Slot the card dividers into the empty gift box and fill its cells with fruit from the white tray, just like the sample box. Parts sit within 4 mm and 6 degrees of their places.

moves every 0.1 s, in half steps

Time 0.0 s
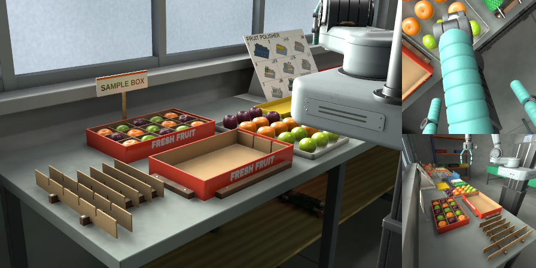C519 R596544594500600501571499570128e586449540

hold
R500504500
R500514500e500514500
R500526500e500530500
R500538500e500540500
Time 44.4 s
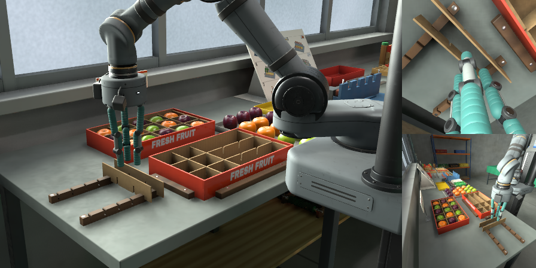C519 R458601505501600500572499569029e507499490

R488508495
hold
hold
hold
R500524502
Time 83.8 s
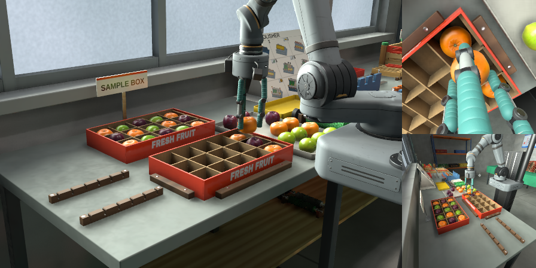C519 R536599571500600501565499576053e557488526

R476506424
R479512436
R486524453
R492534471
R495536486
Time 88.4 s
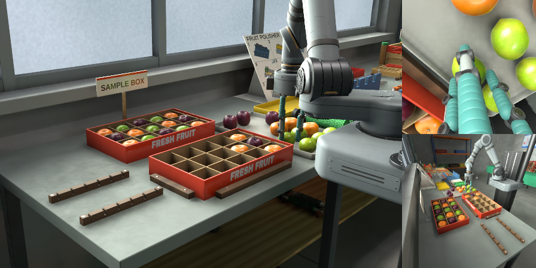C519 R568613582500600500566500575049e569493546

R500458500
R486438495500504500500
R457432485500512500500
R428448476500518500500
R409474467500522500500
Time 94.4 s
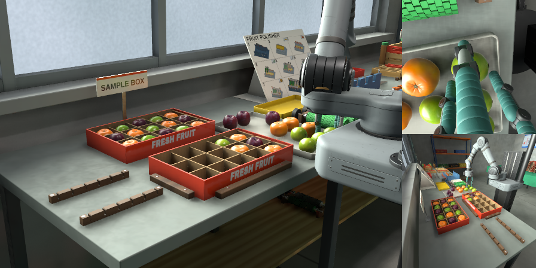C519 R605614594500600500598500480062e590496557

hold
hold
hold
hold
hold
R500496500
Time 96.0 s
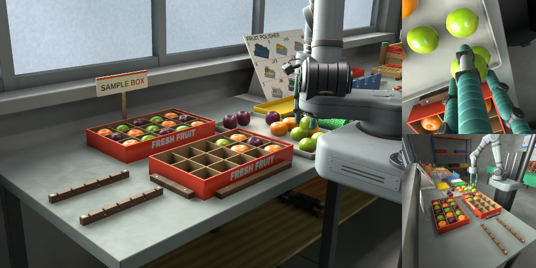C519 R579598572500600501591500460049e574485528

R422500430498518500500
R422500432500520500500
R422500434500520502500
R422500434498518502500
R425500436498518500500
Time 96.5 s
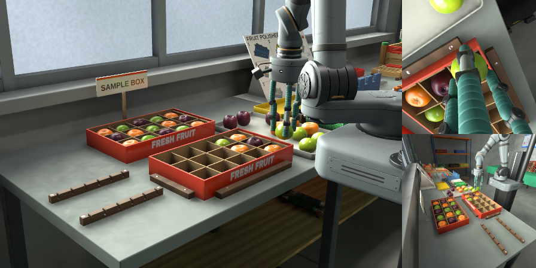C519 R558598554500600500583500444049e567484512

R431502439500518500500
R440506447500516502500
R448514456498512502500
R461526469498508502500
R474534480500506502500e479514508
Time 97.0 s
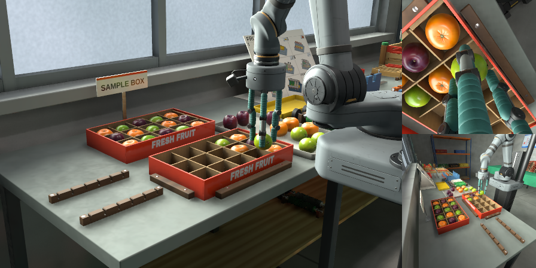C519 R543601542501600500576500435049e562484506

R489534491e483516511
R498530498e489516511
R500518502
hold
R500498500500500500500
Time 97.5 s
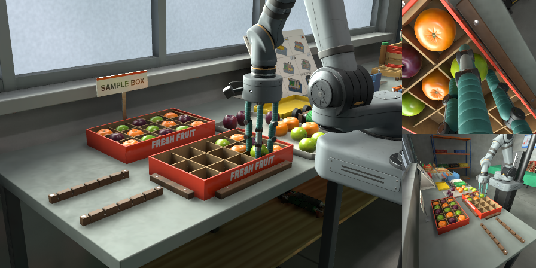C519 R540608540500600500574500433049e560487508

hold
hold
R498500500
R498500498
hold
R500498498500500500504
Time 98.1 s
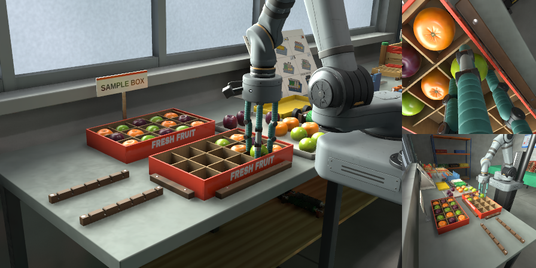C519 R540608540500600500574500433049e559487508

hold
R500500500
hold
R500496502
R506474505500498500500
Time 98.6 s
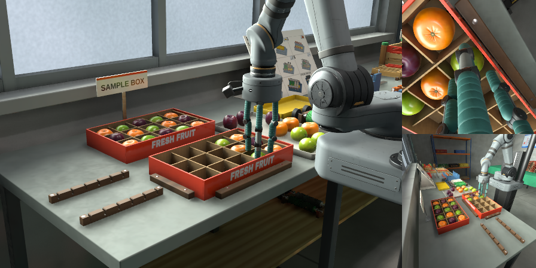C519 R540607540500600500574500433053e560487508

R515454513500496500509
R543458533500490500500
R569474555498484500500
R584488569498480500500
R586498571500480500500
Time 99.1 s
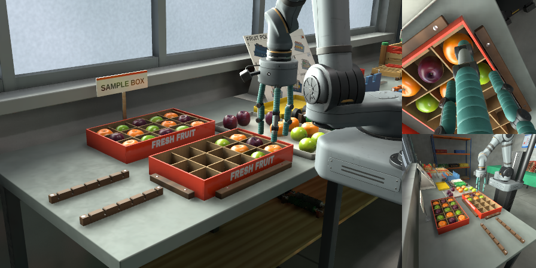C519 R551599548499600500580501440062e566484509

R588500569500480498500
R588500571500480498500
R588502573500480498500
R588504571502480498500
R584508567502480500500
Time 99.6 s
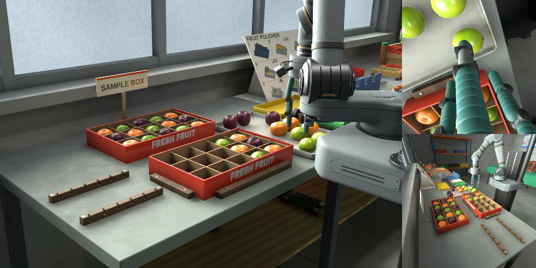C519 R578599569500600499591500458062e573486525

R577512562502482500500
R564514551502486498500
R547514540502490498500
R524508520
hold
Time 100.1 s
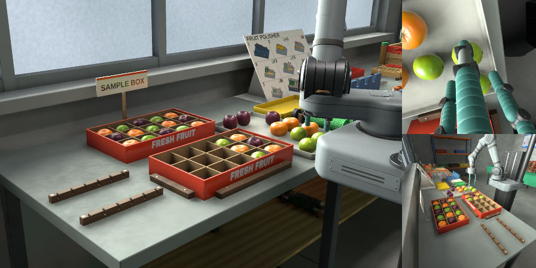C519 R593602581500600500595500469062e580489539

R500500500
hold
R500504500
R500524500
R500546498e508522521
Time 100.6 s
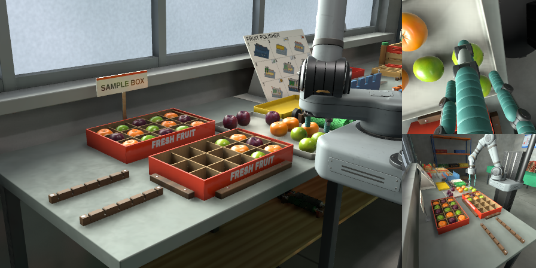C519 R593604581500600500595500469062e581489540

R498552500
R498542500
R500522500500498500500
R500508498
R500500500
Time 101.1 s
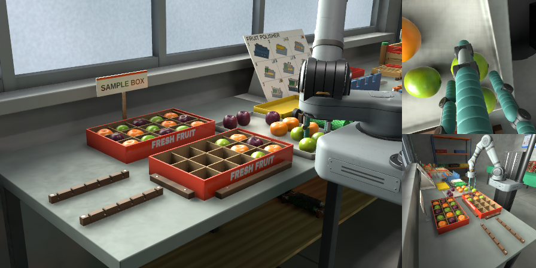C519 R593613581500600500595500469062e582494545

R500500500500502500485
hold
R500500500500500500500
hold
hold
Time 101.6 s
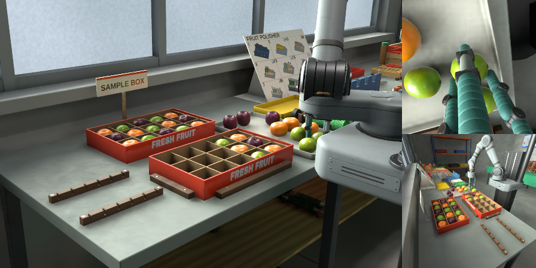C519 R593613581500600500595500469049e582494545

hold
R500494500500500500497
R500470500
R496446498
R475434486
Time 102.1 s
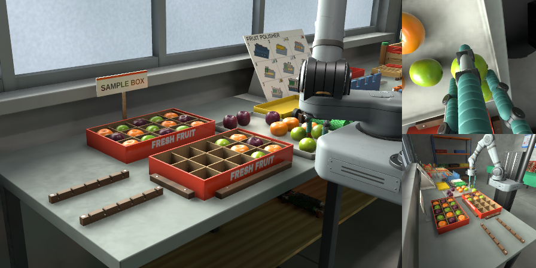C519 R592605581500600500595500469048e581491541

R450438472
R426460458
R412484449
R405496447
R407500447
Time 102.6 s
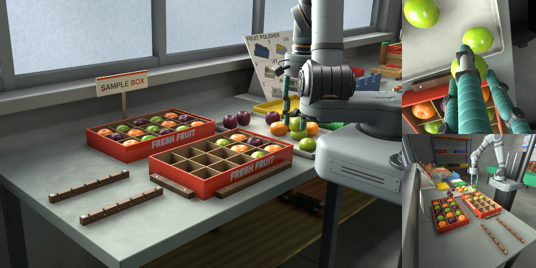C519 R570598569500600500595500469048e571486525

R407500447
R408500449
R408500449
R407500447
R407500447
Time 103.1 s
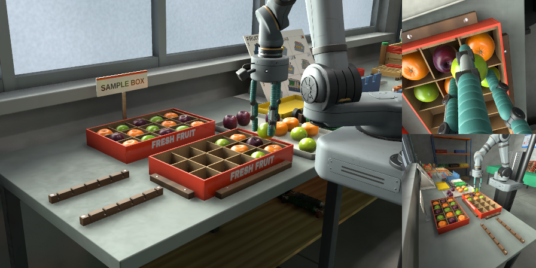C519 R545598555500600500595500469048e563486514

R408500449
R410500453
R416500457
R427506460
R439514465500500500500
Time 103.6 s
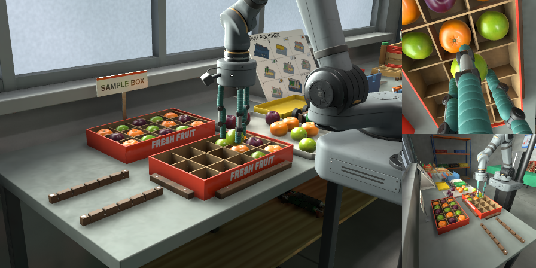C519 R522599543500600500595500469048e554488509

R454526476
R471534486
R486536495
R496530498
R500516500
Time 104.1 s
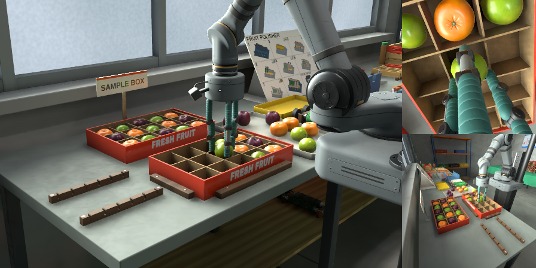C519 R517607540501600500595499469048e547492511

hold
R502500500
hold
R500500500500500500504
hold
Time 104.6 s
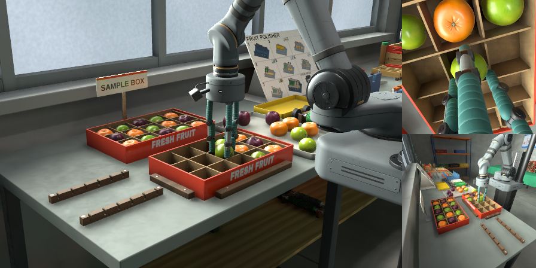C519 R517608540500600500595500469052e547492511

hold
hold
R500496502
R502476506
R503456516500498500507
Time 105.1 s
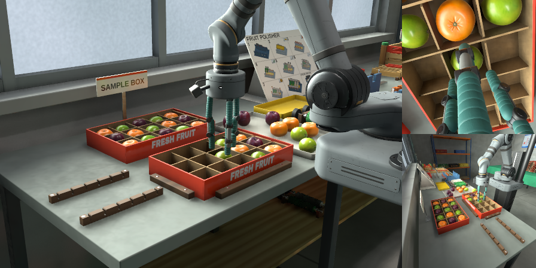C519 R517604541500600500595500469053e548491510

R510458545500492500500
R518472577498488500500
R522488597498488500500
R522498603500488500500e497514564
R524500602500486500500e497518566
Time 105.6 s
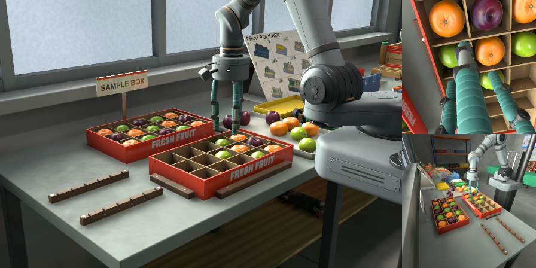C519 R522599563500600500598500479059e550491521

R524500602500486500500
R524500604502488502500
R524502602502488502500
R524500600502486500500
R522500603502486500500
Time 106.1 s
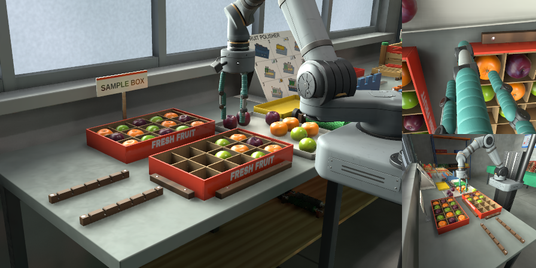C519 R529599588500600500600500491060e551496542

R523500605500488500500
R524500604500488502500
R524502602502486502500
R524504600502486502500
R520508595502488502500
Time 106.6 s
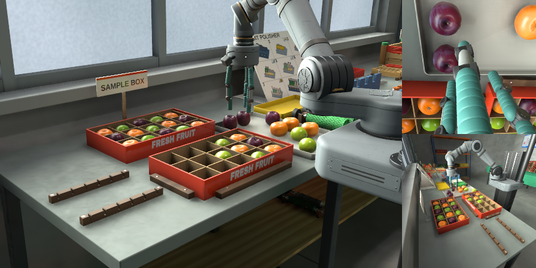C519 R536599618500600499600500505059e554505564

R519514589502490502500
R516516571502492500500
R512514553502494500500
R506508530
hold
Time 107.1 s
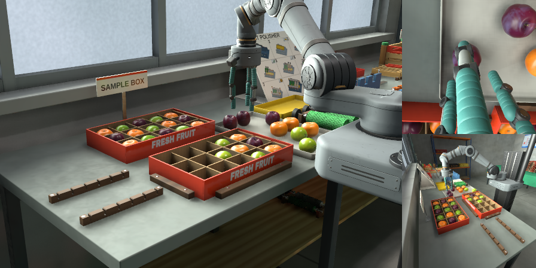C519 R540603633501600500599499510060e557514578

hold
hold
R500522502
R500546504
R500552502
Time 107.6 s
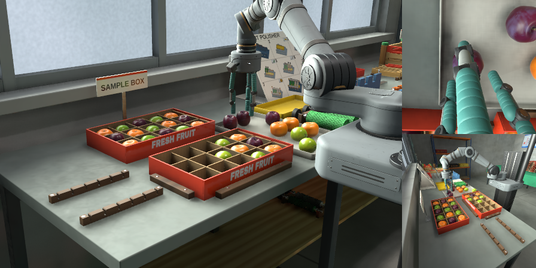C519 R540609633500600500599500510060e557515579

R498540500
R500522500
hold
hold
R500500500500500500485
hold
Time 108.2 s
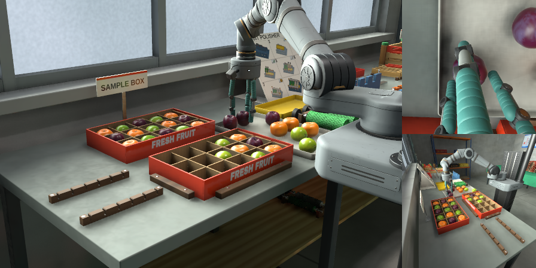C519 R540613633500600500599500510059e556518580

hold
hold
hold
hold
R500494500
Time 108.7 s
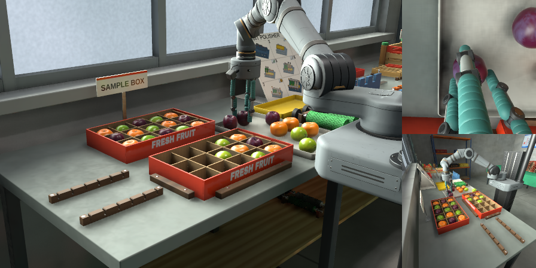C519 R540613633500600500599500510047e556518580

R500470500
R498444496
R488432473
R478438446
R465458419
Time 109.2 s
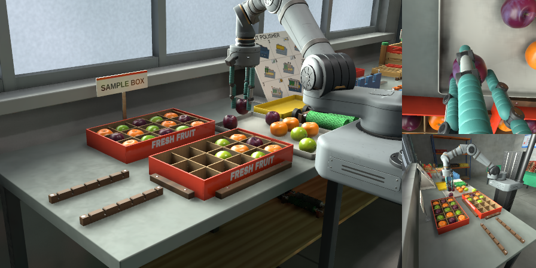C519 R537600628500600501599500510047e556509573

R462482405e476464422
R460496399498500500500e473472420
R460500401
R460500401
R460500401
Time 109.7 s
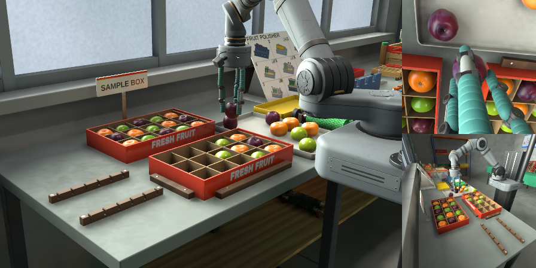C519 R527598604499600501599501510047e550500552

R460498401
R458500401
R460500403
R460500403
R462500405
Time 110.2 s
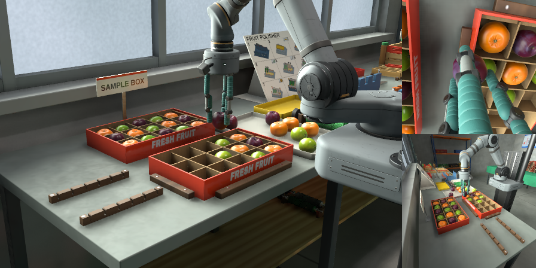C519 R515598575500600500599500510047e546495532

R465500413
R468506422
R473516434
R480530451
R490538471
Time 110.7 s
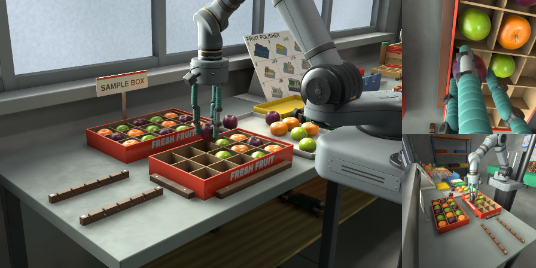C519 R507601555500600500599500510047e542494521

R495536488
R500530496
R500518500500500500500
hold
hold
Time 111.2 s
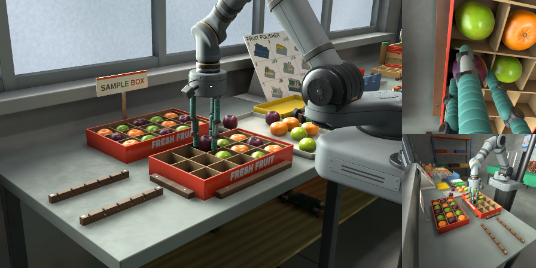C519 R506608554500600500600500510047e539497522

hold
R500500500500500500505
hold
hold
hold
